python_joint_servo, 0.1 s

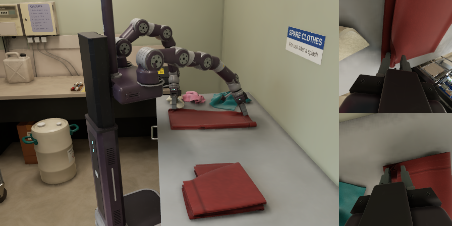R joints -6 93 -1 35 -25 37 51, 679 -183 833, 32 -22 -92, -47 -88 5, 30. L joints 3 51 43 78 46 36 -77, 358 108 832, -26 -43 -86, -44 -74 51, 30. Torso joints 809. Base. Camera -525 -1433 1534, 45 81 -38, 87 -49 -2
right.servo_j([-0.102, 1.631, -0.013, 0.619, -0.439, 0.642, 0.898])
right.gripper.move(0.030)
left.servo_j([0.046, 0.890, 0.746, 1.356, 0.804, 0.626, -1.349])
left.gripper.move(0.030)
torso.move(0.809)
base.move(0.000, 0.000, 0.000)

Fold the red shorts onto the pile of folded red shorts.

right.servo_j([-0.111, 1.589, 0.009, 0.657, -0.442, 0.609, 0.921])
left.servo_j([0.065, 0.861, 0.740, 1.376, 0.776, 0.614, -1.340])
